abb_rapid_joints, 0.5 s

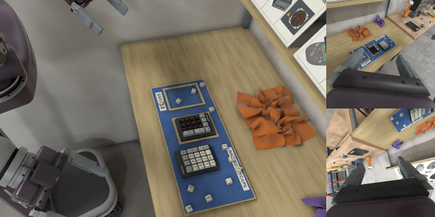R joints 102 11 37 130 -63 -53 8, 146 -512 1162, 62 -52 -58, 68 72 9, 94. L joints -32 2 35 123 141 41 16, 359 -108 1234, 41 -74 -53, -87 -49 0, 94. Torso joints 903. Base. Camera 179 -738 1678, 29 54 -79, 88 -47 0
T_ROB_R: MoveAbsJ [102.1,10.6,37.4,130.3,-63.2,-53.2,7.6], vmax, fine, tool0;
T_ROB_R: g_MoveTo 94.0;
T_ROB_L: MoveAbsJ [-31.6,1.6,34.6,123.4,140.6,40.8,15.7], vmax, fine, tool0;
T_ROB_L: g_MoveTo 94.0;
Set_torso [902.9];
Set_base [0.0,0.0,0.0];

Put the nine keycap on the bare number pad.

T_ROB_R: MoveAbsJ [104.3,10.5,37.2,130.8,-65.4,-53.7,7.7], vmax, fine, tool0;
T_ROB_L: MoveAbsJ [-31.9,-0.1,35.1,125.0,141.6,41.3,14.7], vmax, fine, tool0;
Set_base [54.1,-13.7,0.0];
